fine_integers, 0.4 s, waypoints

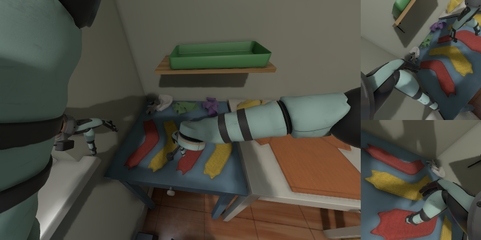R 486 148 828, 0 -1 -100, 73 68 -1, 64, tips 13 1 104, 18 77 105, 3 77 105. L 378 368 951, 0 0 -100, -100 0 0, 81, tips 13 10 103, 18 -89 104, 3 -89 105. Base. Head 17 29. Camera 217 28 1259, 68 26 -68, 29 -96 -8
48650,14797,82806,12526,28771,-111,6394,1294,68,10450,1771,7734,10547,348,7710,10545,37821,36769,95071,22191,-22196,-16,8060,1268,1025,10334,1784,-8897,10429,346,-8945,10527,0,0,0,3003,4998

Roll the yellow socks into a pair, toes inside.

45068,20668,81819,8438,30315,-3,4622,1293,603,10463,1770,7065,10537,349,7059,10445,37816,36789,95063,22196,-22205,-4,8060,1268,1025,10334,1784,-8897,10429,346,-8945,10526,-1,1,0,2994,4999
